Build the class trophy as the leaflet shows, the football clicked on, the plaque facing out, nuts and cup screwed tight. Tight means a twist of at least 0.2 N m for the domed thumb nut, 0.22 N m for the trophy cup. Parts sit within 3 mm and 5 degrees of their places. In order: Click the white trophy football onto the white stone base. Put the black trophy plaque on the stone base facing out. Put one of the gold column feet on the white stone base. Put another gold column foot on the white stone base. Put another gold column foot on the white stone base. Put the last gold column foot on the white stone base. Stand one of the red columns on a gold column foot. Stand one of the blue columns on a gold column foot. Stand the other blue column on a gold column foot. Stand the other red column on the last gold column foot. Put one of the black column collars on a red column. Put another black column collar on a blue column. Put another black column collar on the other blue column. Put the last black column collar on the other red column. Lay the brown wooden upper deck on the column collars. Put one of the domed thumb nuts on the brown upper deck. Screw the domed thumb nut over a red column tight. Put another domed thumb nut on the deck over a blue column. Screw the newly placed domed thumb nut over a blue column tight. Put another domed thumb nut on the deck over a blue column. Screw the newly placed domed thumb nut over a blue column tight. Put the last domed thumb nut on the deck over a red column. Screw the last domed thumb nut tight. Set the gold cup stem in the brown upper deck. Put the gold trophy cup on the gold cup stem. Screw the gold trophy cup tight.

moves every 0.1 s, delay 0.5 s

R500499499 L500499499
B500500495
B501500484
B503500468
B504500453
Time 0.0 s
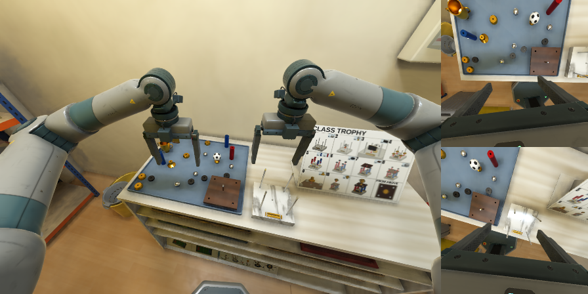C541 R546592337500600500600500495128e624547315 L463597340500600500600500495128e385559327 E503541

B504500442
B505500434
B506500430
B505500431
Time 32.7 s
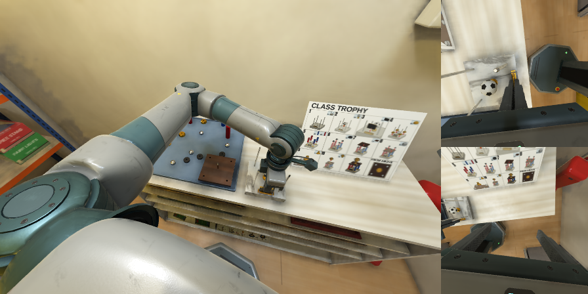C549 R637563291500600500588500453128e657522213 L545634313505600499478500402003e473568365 E528549

L499500500
hold
hold
L499500500500500500514
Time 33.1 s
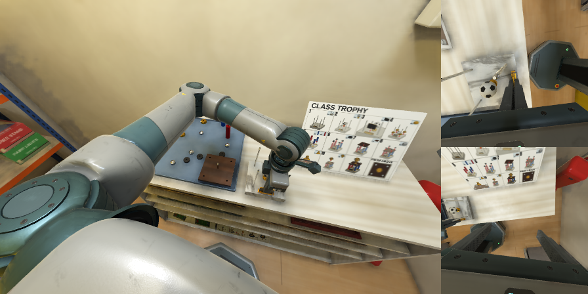C549 R637563291500600500588500453128e657522213 L545636313500600500478500402003e477567364 E528549

L499500500500500500511
hold
hold
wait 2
L499492499
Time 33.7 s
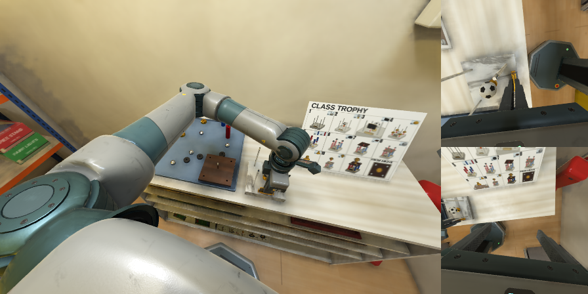C549 R637563291500600500588500453128e657522213 L545636313500600500478500402015e477568364 E528549

L499484499
L499467499
L498452499
L498438500
L496433501500499500500
L487437510500496500500
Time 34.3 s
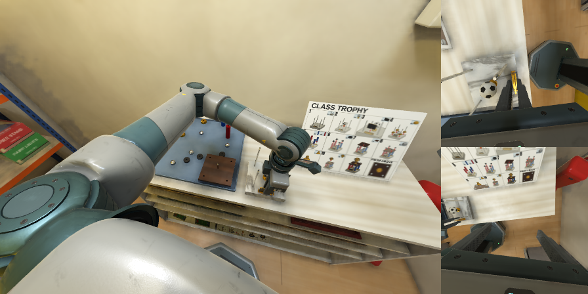C549 R637563291500600500588500453128e657522213 L545635313500600500478500402014e477567364 E528549

L475447520500492500500
L462465532499487500500e449476510
L452482541499483500500
L446496547499481500500
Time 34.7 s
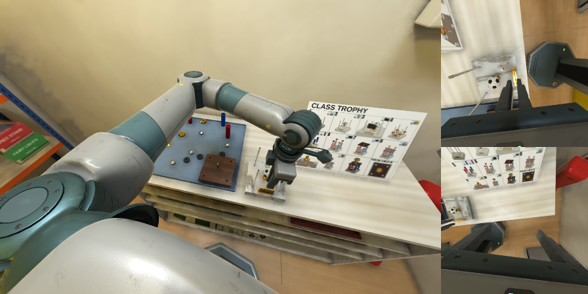C549 R637563291500600500588500453128e657522213 L545620313500600500478501402014e478559365 E528549

L443503549500480500538
L443510549500480501500
L443515548500480501500
L444518548500480501500e426511492
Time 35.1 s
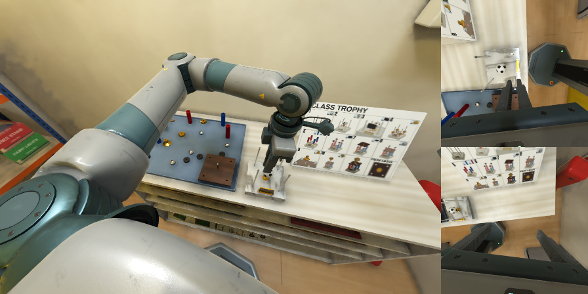C549 R637563291500600500588500453128e657521213 L537604320501600500488500401014e470547367 E528549

L444519548501481501500
L444519548501481500500
L444520548501481500500
L444520548501480500500
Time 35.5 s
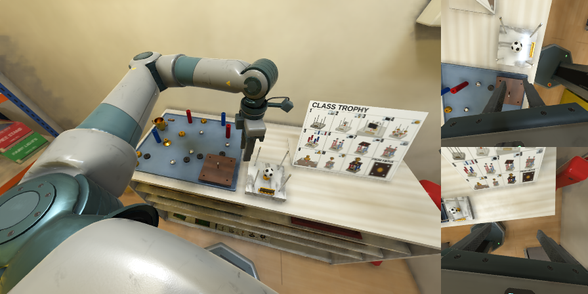C549 R637562291500600500588500453128e658521213 L520605336501600500510500400052e445547369 E528549

L444520549500480500500
L444519548500480500500
L444519548501480501500e454505477
L444519548501481501500e460502478
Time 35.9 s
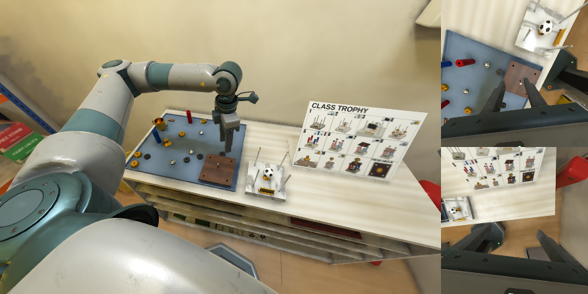C549 R637563291500600500588500453128e658522213 L503612351500600500531499405052e422551366 E528549

L445519548501481501500
L445519548501481500500
L445519548501480500500
L445519548501481500500
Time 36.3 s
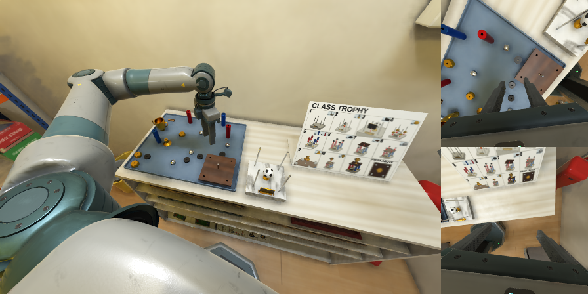C549 R637563291500600500588500453128e658522213 L485618367501600499551499414052e402555358 E528549

L447519546501481500500
L452519541501483500500
L460520535501486501500
L471522525501490501500
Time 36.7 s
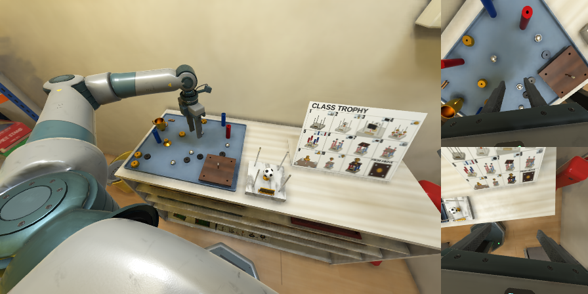C549 R637563291500600500588500453128e658522213 L468625383500600499568499427052e390556351 E528549

L481524517501493501500
L489521509501496500500
L495515504
L498508501
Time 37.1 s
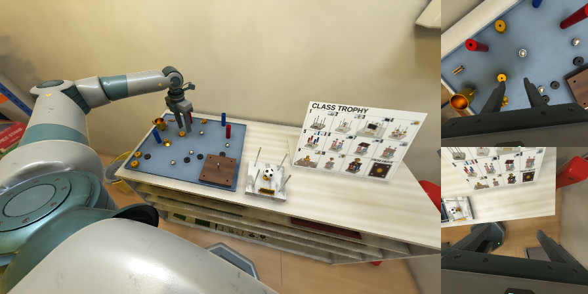C549 R637563291500600500588500453128e658522213 L451631397501600499582499442052e384558346 E528549

hold
hold
hold
hold
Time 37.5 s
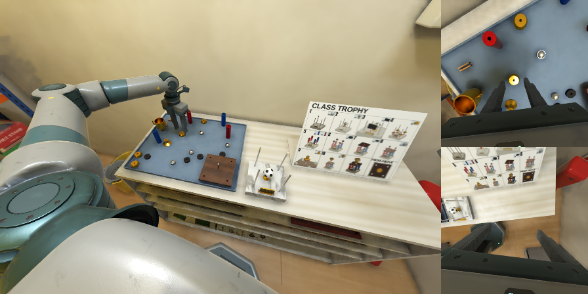C549 R637563291500600500588500453128e658522213 L445639403500600499586500449052e383560346 E528549

hold
hold
L501499498
hold
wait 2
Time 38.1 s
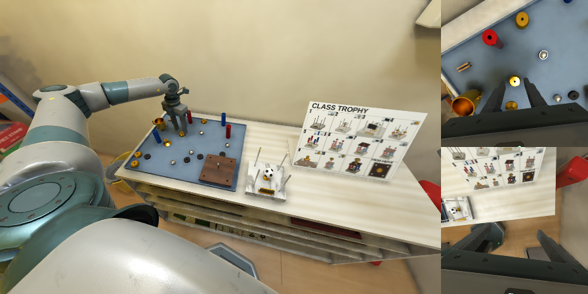C549 R637563291500600500588500453128e658522213 L445641403500600500586500449052e383561346 E528549

hold
L500505499
L500511499
L500516499e504502503
L500517499
L500512499
hold
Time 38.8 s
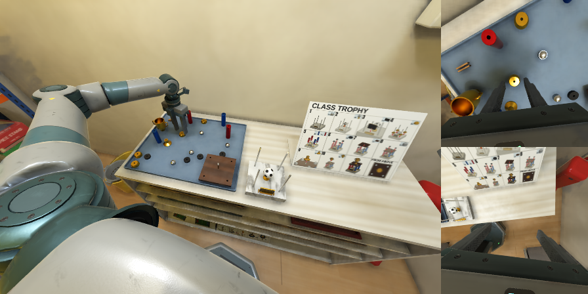C549 R637563291500600500588500453128e658522213 L445641403500600500586500449052e383561346 E528549

hold
hold
L500499499500500500460
L500499499500500500460
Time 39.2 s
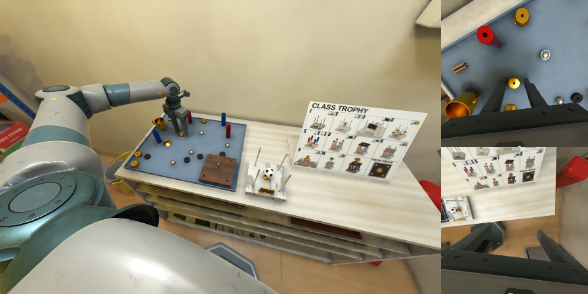C549 R637563291500600500588500453128e658522213 L445645403500600500586500449052e383561346 E528549

L500499499500500500460
L500499499500500500490
L500499499500500500490
L500499499500500500490
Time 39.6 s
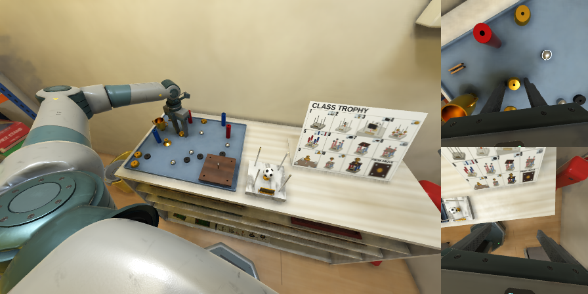C549 R637563291500600500588500453128e658521213 L445647403500600500586500449052e384562346 E528549

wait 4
L500493498
L502485497
L512474492500499500500
L524467485500498500500
L539466478500497500500
L550468471500496500500
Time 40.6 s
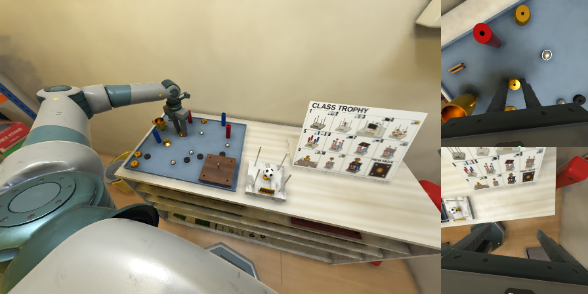C549 R637563291500600500588500453128e658522213 L445647403500600500586500449036e384562346 E528549

L556472467500496500500
L559473465500495500500
L560474464499495500500
L560474464499495500500e538494523
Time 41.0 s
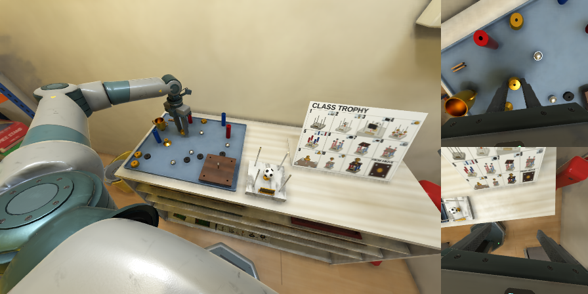C549 R637563291500600500588500453128e658522213 L450639400500600500587500450036e384560346 E528549

L561473464499495500500
L560473464500495500500
L560473464500495500500
L560474464500496500500
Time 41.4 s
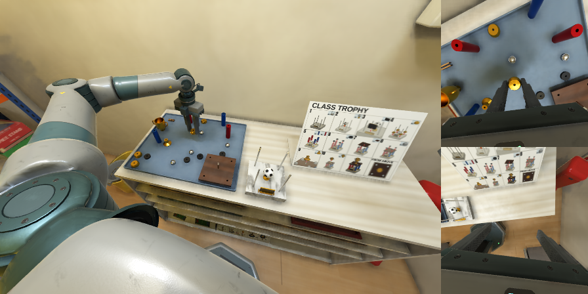C549 R637563291500600500588500453128e658521213 L467630391500600501589500455036e390559351 E528549

L561473465500496499500
L560474465500496500500e559487519
Re500500502 L560474465499495500500
L559474465500495500500e563485514
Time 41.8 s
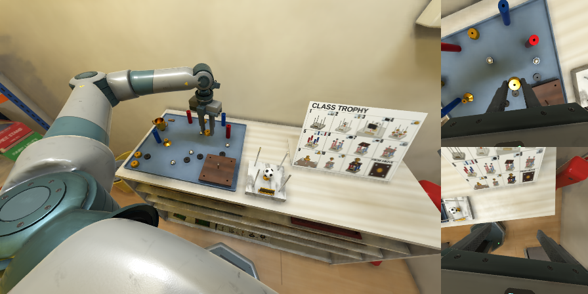C549 R637563291500600500588500453128e658522213 L487622379500600500592500460036e402557358 E528549

L559473465500495499500
L557476466500496499500
L552478469500496499500
L545481472
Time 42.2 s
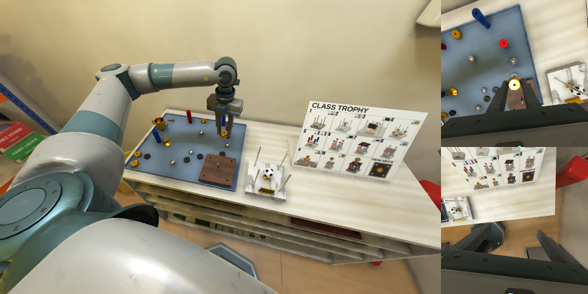C549 R637562291500600500588500453128e658521213 L506613368500600501593500464036e419553365 E528549

L537485477500497499500
L530488481
L521491487499498500500
L514494491
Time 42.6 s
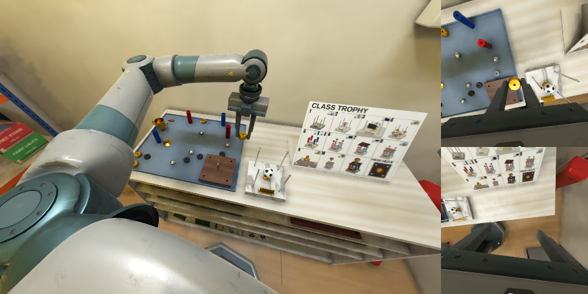C549 R637563291500600500588500453128e658522213 L525606358500600501595500469036e439549369 E528549

L507497495500499500500
hold
hold
hold
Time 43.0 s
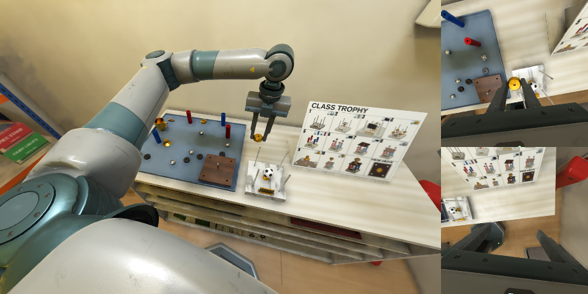C549 R637563291500600500588500453128e657522213 L537601350500600501596500472036e454546369 E528549

hold
hold
L498499500
L497499500
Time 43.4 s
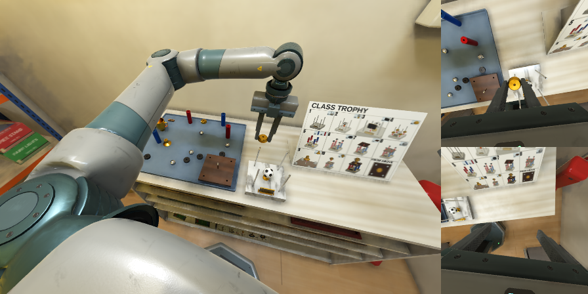C549 R637563291500600500588500453128e657522213 L540600349500600500596500473036e459545368 E528549

hold
hold
L498500500
hold
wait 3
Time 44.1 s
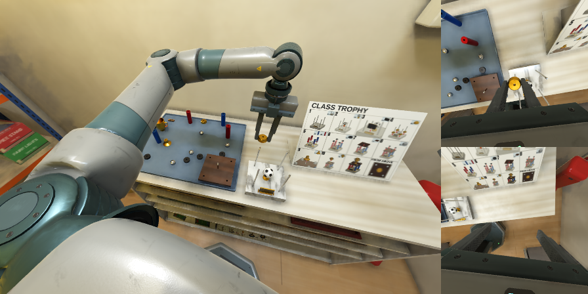C549 R637563291500600500588500453128e657522213 L540600349500600500596500473036e459545368 E528549

hold
L497503495
L496507491
L496512488
L496513488
L497514491
L498513494
L498512497
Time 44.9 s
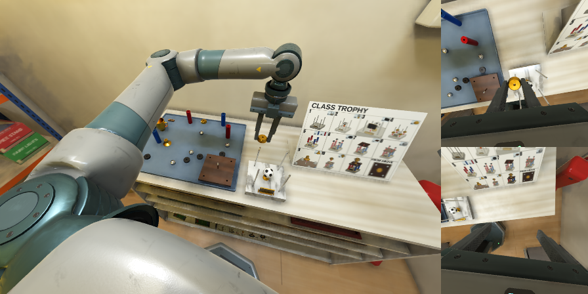C549 R637563291500600500588500453128e657522213 L540601348500600500596500473036e458546369 E528549

L498512499
L498511500
L498510500
L499507499
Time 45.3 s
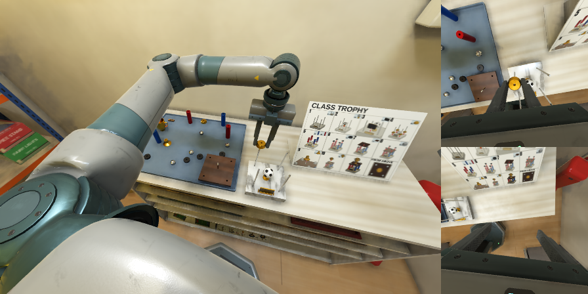C549 R637563291500600500588500453128e657522213 L539605345500600500596500473036e458548369 E528549

hold
hold
hold
hold
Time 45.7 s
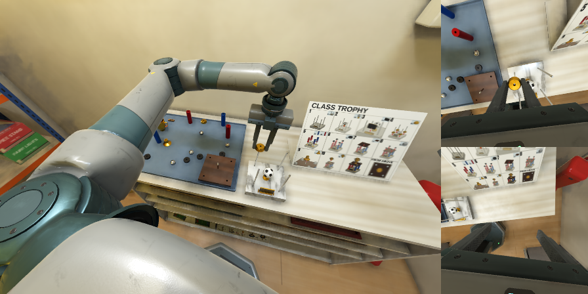C549 R637563291500600500588500453128e657522213 L539610345500600500596500473036e458551369 E528549

L498505500
L498512500
L499526500
L499539500
L499550500e499529498
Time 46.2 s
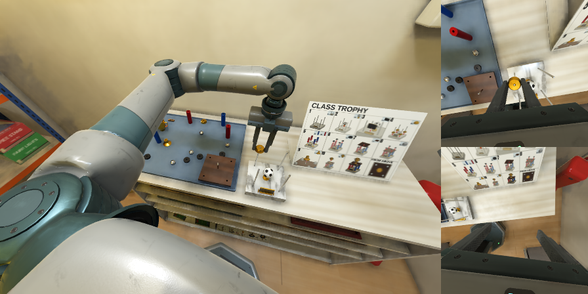C549 R637563291500600500588500453128e657522213 L539611345500600500596500473036e458552369 E528549

L499556499e499532497
L499551499500500499500e498529497
L499543499
L498530499
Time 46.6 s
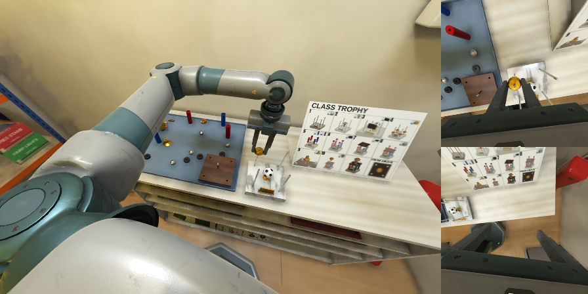C549 R637563291500600500588500453128e658522213 L539618345500600500596500473036e458556369 E528549

L498520500
L499510500
hold
hold
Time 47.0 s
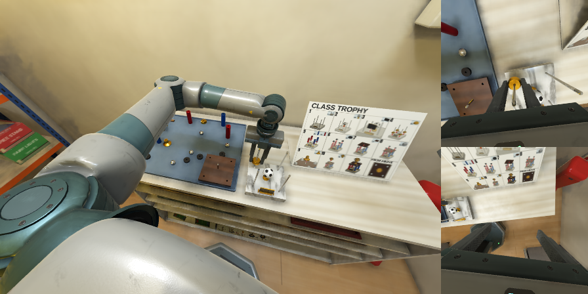C549 R637563291500600500588500453128e658522213 L539633345500600500596500473036e458564368 E528549

hold
hold
L499500499500500500514
L499500499500500500512
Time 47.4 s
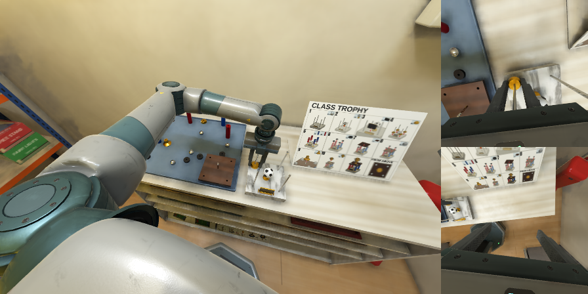C549 R637563291500600500588500453128e658522213 L539640345500600500596500473036e457568367 E528549

hold
L498499500
hold
hold
hold
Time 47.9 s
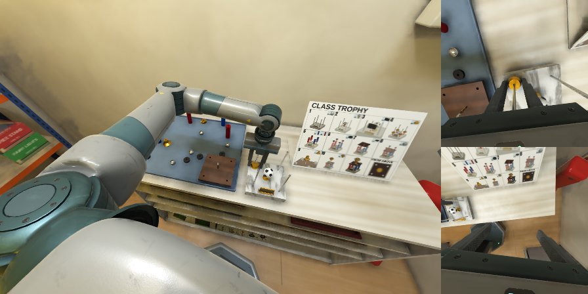C549 R637563291500600500588500453128e658522213 L539640345500600500596500473051e457569367 E528549

L499492499
L499484500
L501469503
L502458510
L503458527
